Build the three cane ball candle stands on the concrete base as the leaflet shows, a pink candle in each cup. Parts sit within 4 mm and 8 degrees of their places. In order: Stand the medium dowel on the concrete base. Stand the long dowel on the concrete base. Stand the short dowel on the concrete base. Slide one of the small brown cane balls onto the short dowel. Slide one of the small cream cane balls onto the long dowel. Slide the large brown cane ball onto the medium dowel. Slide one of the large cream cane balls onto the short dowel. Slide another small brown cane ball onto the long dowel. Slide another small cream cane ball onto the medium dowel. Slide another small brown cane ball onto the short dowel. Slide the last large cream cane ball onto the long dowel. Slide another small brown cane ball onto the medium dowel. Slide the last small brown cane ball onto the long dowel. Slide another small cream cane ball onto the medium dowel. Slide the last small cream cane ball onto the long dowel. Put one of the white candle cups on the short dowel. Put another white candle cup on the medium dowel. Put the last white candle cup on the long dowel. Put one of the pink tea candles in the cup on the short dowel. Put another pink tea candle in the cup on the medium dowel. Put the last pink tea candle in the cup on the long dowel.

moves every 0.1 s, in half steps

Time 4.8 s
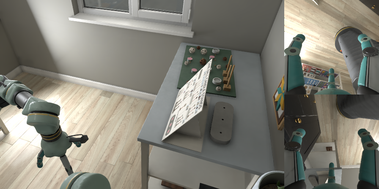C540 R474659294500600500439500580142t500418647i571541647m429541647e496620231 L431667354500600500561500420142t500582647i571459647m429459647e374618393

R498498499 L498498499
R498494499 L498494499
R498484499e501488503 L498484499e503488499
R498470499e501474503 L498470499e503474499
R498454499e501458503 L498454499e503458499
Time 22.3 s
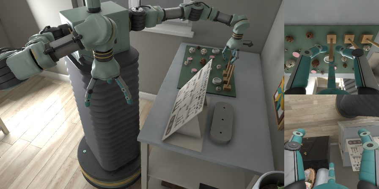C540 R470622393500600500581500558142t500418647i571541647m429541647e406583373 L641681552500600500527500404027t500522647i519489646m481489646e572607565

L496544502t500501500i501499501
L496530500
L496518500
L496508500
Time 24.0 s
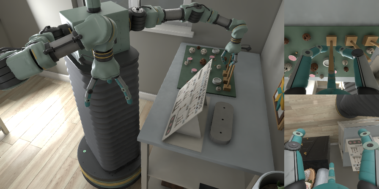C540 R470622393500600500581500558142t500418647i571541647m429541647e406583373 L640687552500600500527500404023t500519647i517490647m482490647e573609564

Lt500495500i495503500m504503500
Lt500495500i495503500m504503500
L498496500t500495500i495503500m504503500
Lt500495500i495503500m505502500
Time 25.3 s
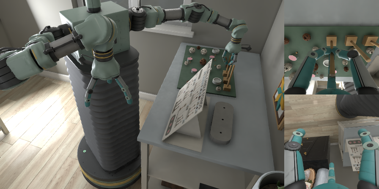C540 R470622393500600500581500558142t500418647i571541647m429541647e406583373 L641687552500600500527500404004t500510646i507496646m490494646e573609564

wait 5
L496494500
L496490500
L496480500
L496466502
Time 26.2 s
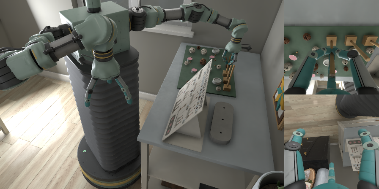C540 R470622393500600500581500558142t500418647i571541647m429541647e406583373 L641686552500600500527500404004t500510646i507496646m490494646e573609564

L494438499
L492406497
L481384484
L467376469
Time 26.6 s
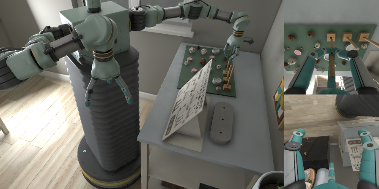C540 R470622393500600500581500558142t500418647i571541647m429541647e406583373 L640673551500600500527500404004t500510646i507496646m490494646e571605568

L451384447500502502500
L440396428
L432414411
L429430399500502500500
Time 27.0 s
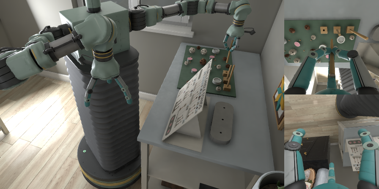C540 R470621393500600500581500558142t500418647i571541647m429541647e406583373 L631655540500600500526500403003t500510646i507496646m490494646e568603573

L428446389500504500500
L428458383
L431470379500504502500
L435478376500504502500
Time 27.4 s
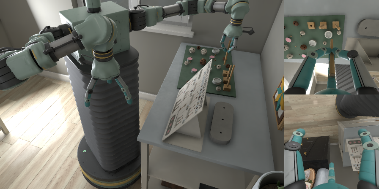C540 R470622393500600500581500558142t500418647i571541647m429541647e406583373 L619647520501600500524500403003t500510646i507496646m490494646e570602570

L439486374e530488433
L444492370500504500500e531484425
L446498370e534488415
L448504369500504500500e533494405
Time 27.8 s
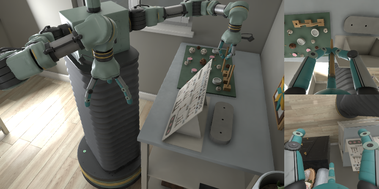C540 R470622393500600500581500558142t500418647i571541647m429541647e406583373 L610646498501600501522500402003t500510646i507496646m490494646e575600558

L452508367i481511486m520513486e529502400
L458514368498504502500e526502394
R496498502 L462518366
L464522366
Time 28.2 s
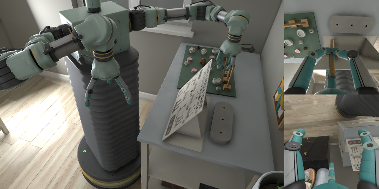C540 R470622393500600500581500558142t500418647i571541647m429541647e406583373 L603648475500600500520500402003t500510646i507496646m490495646e580600541

L466526366498502500500
L470532369500504500500
L476536369
L478542369500504498500
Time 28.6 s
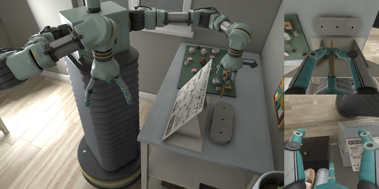C540 R470622393500600500581500558142t500418647i571541647m429541647e406583373 L598654451499600501518501402003t500510646i507496646m490495646e581602519

L482548372
L484556374498502498500
L488560388498502500500
L491566407
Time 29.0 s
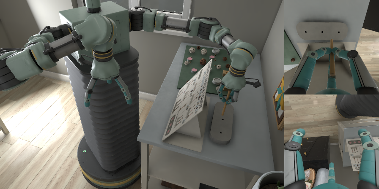C540 R470622393500600500581500558142t500418647i571541647m429541647e406583373 L596664429499600501517501401003t500510646i507496646m490495646e577607497

L494560435498502498500
L497548464
L499528486
L498512498
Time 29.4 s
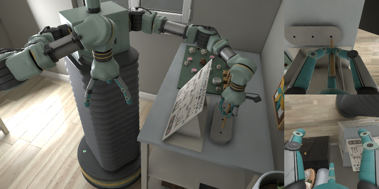C540 R470622393500600500581500558142t500418647i571541647m429541647e406583373 L596673420500600500516501401003t500510646i507496646m490495646e573612488

hold
Li482512487
hold
hold
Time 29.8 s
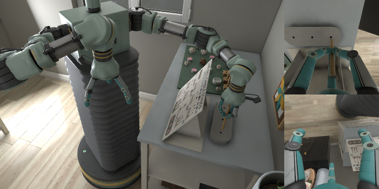C540 R470621393500600500581500558142t500418647i571541647m429541647e406583373 L596674420500600500516500401003t500510646i507496646m490495646e573612488

hold
hold
L500498504
hold
hold
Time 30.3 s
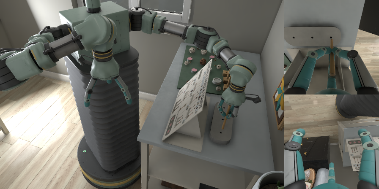C540 R470622393500600500581500558142t500418647i571541647m429541647e406583373 L596674420500600500516500401003t500510646i507496646m490495646e573612488

hold
L497508506
L497520508
L497532508
L497534506
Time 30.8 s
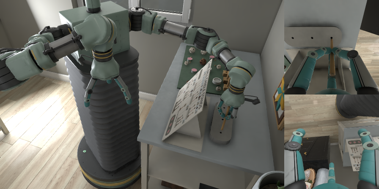C540 R470622393500600500581500558142t500418647i571541647m429541647e406583373 L596677421500600500516500401003t500510646i507496646m490495646e573614488

L498532504
L496528502
L496520502
L496512502
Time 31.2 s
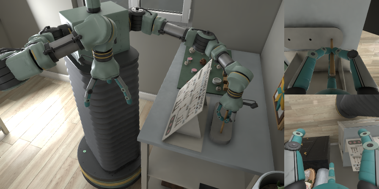C540 R470622393500600500581500558142t500418647i571541647m429541647e406583373 L596683421500600500516500401003t500510646i507496646m490495646e572617488

L498506502
hold
L498498502
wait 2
L500504502
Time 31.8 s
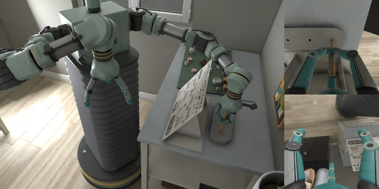C540 R470622393500600500581500558142t500418647i571541647m429541647e406583373 L596684421500600500516500401003t500510646i507496646m490495646e572618488

L504512500
L504516500
L504514500
L500508502
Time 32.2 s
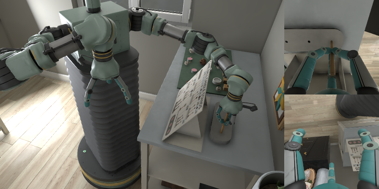C540 R470622393500600500581500558142t500418647i571541647m429541647e406583373 L597686421500600500516500401003t500510646i507496646m490495646e572619487

hold
hold
hold
L498496502t499487493i486509491m516510489
Lt500496498i495503497m506504497
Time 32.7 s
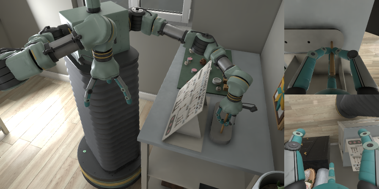C540 R470622393500600500581500558142t500418647i571541647m429541647e406583373 L597687421500600500516500401003t500510646i507496646m490495646e571620487

L498494502t500501500i501500500m499500500
Lt500502500i502499500m498499500
L498492504t500503500i502499500m497498500
L498490504t500504500i503498500m497498500
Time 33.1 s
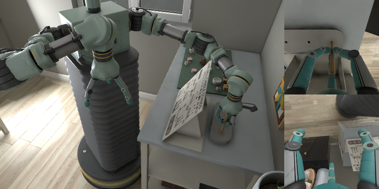C540 R470622393500600500581500558142t500418647i571541647m429541647e406583373 L597687421500600500516500401009t500513646i510495647m488494646e572620487

L498478502t500512500i512493500m490494500
L498460502t500512500i512493500
L498428502
L499402506
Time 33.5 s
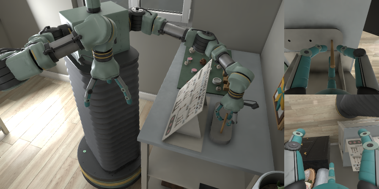C540 R470622393500600500581500558142t500418647i571541647m429541647e406583373 L597681421500600500516500401032t500525646i521489646m479488646e572616488

L502396518
L510404539i501499500
L523422572500498502500e525468559
L535438602500496502500e530478585
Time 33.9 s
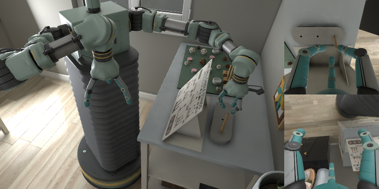C540 R470622393500600500581500558142t500418647i571541647m429541647e406583373 L599665426500600500516500401035t500526646i522487646m478488646e576607494

L543454622e531484603
L546462629500496500500
L546468631
L546472631502496500500
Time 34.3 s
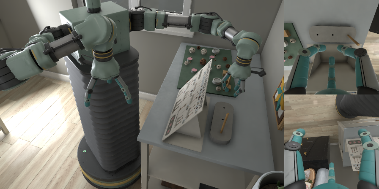C540 R470622393500600500581500558142t500418647i571541647m429541647e406583373 L607658448500600499519499402035t500526646i523487647m478488646e581604514

L546476631502496500500
L546478633
L546480633500496500500
L546480633500496500500
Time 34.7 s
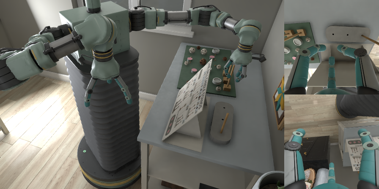C540 R470622393500600500581500558142t500418647i571541647m429541647e406583373 L615654470500600500521500402035t500526646i523487647m478488646e581602533

L546482633
L546484633502496500500
L546488631
L544494629500496500500
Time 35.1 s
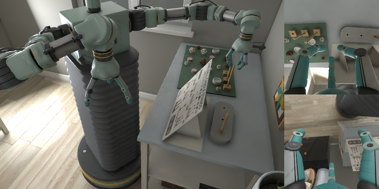C540 R470621393500600500581500558142t500418647i571541647m429541647e406583373 L624652493500600500523500403035t500526646i523487647m478488646e579601548

L541508618500496500500
L533520599
L522528566
L511528535
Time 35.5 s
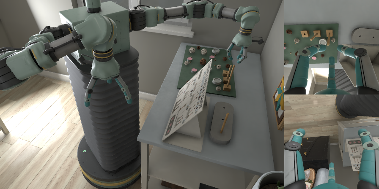C540 R470621393500600500581500558142t500418647i571541647m429541647e406583373 L630655510500600499525500403035t500526646i523487647m478488646e576602557

L501518514
L498508504
hold
hold
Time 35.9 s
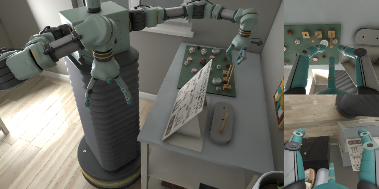C540 R470622393500600500581500558142t500418647i571541647m429541647e405583373 L631658513500600500525500403035t500526646i523487647m478488646e576603558

hold
hold
L496496498
hold
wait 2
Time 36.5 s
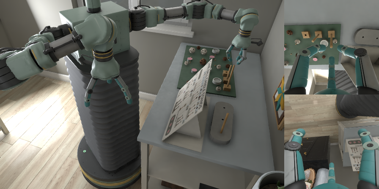C540 R470622393500600500581500558142t500418647i571541647m429541647e406583373 L631658513500600500525500403035t500526646i523487647m478488646e576603557

hold
L498512502t500496500i496502500m504502500
L498530502
L498560502t500496500i496502500
L498580502t500496500i496503500m504502500
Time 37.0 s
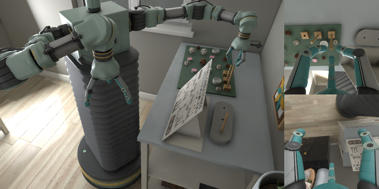C540 R470622393500600500581500558142t500418647i571541647m429541647e406583373 L631663513500600500525500403028t500522646i519489647m481489646e576604557

L498586502t500496500i496503500m504502500
L498580502t500496500i496503500
L496560500t500496500i495502500m504502500
L496542500t500496500i495502500m504502500
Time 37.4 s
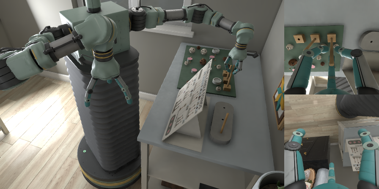C540 R470622393500600500581500558142t500418647i571541647m429541647e406583373 L631678513500600500525500403018t500517646i515492647m485491646e576608556

L496520502t500496500i495502500m504502500
Lt500496500i495503500m504502500
Lt500496500i495503500m504502500
Lt500496500i495503500m504502500
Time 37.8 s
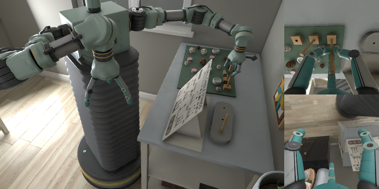C540 R470622393500600500581500558142t500418647i571541647m429541647e406583373 L631681513500600500525500403008t500513646i510494647m489494647e576609556

Lt500499500i499501499m501500500
Lt500494497i491505494m508505495
L496494500t500488493i484510488m516509489
L496488500t500484490i479513484m521512484
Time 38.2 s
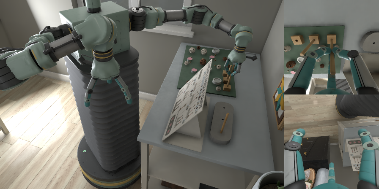C540 R470622393500600500581500558142t500418647i571541647m429541647e406583373 L631680513500600500525500403004t500511646i508495646m491494646e576609556

L496476500m520512486
L498460500i480511486
L496438498
L493420489
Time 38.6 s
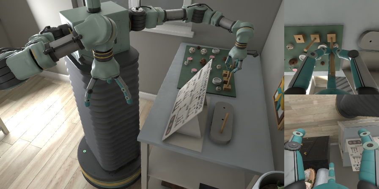C540 R470622393500600500581500558142t500418647i571541647m429541647e406583373 L631673513500600500525500403003t500510645i507495646m491495646e576607557

L483418464
L472428433500502500500
L459448404500504500500
L452462387
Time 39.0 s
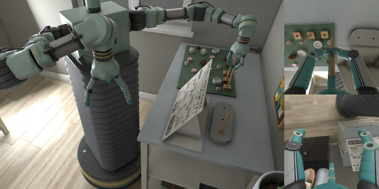C540 R470621393500600500581500558142t500418647i571541647m429541647e406583373 L628663504500600499524499403003t500510645i507495646m491495646e577604554

L449474377502504500500
L449482375502504500500
L449486375500506500500
L449488377
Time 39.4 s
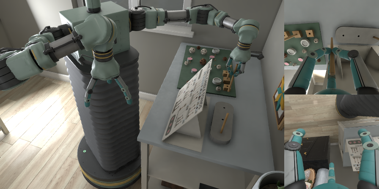C540 R470622393500600500581500558142t500418647i571541647m429541647e406583373 L619660479500600500521500402003t500510645i507495646m491495646e580604541

L447490375498504500500
L447494375500504500500
L447500375500506500500
L449508379
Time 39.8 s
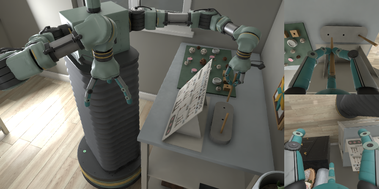C540 R470622393500600500581500558142t500418647i571541647m429541647e406583373 L610659457500600500518500402003t500510645i507495646m491495646e582604524

L455522395498504500500
L464534416
L477538448498502500500
L486532475
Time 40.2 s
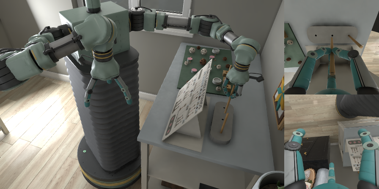C540 R470622393500600500581500558142t500418647i571541647m429541647e406583373 L605665443500600500517500401003t500510645i507495646m491495646e580607511

L495518493
L496508500
hold
hold
hold
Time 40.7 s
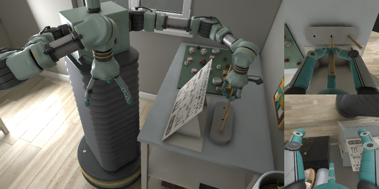C540 R470621393500600500581500558142t500418647i571541647m429541647e406583373 L605667443500600500516500401003t500510645i507495646m491495646e580609510

L496508504
L496520504
L497532506
L498534504
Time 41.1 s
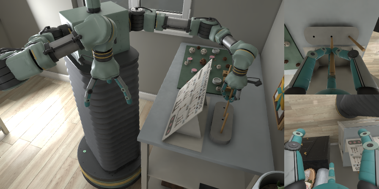C540 R470622393500600500581500558142t500418647i571541647m429541647e406583373 L605671443500600500516500401003t500510645i507495646m491495646e580610510

L498532502
L496526502
L496518500
L496512500
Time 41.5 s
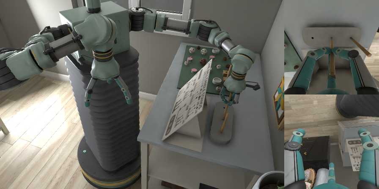C540 R470622393500600500581500558142t500418647i571541647m429541647e406583373 L605676443500600500516500401003t500510645i507495646m491495646e580613510

hold
Li481511487
hold
L498496502
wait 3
L498504500
